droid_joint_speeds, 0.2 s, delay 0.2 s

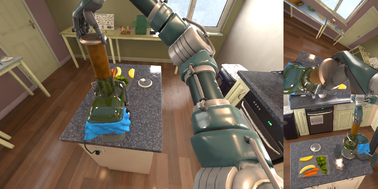R joints 103 31 -64 70 90 -89 2, 630 -90 559, -3 -1 -100, 76 65 -3, 89, tips 15 -10 124, 20 94 125, 4 94 126, -12 93 122, -28 99 105. Torso joints 914. Base. Head -28 45. Camera 127 -42 724, 62 -33 -71, -47 -88 0

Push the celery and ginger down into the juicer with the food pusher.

[-0.02, 0.00, 0.00, 0.00, -0.01, 0.02, -0.01, 0.23, 0.000, 0.000, 0.000, 0.000, 0.000, 0.000, 0.000, 0.000, 0.000, 0.000, 0.000, 0.000, 0.000, 0.000, 0.000, 0.000, 0.000, 0.000, 0.00, 0.00, 0.00]
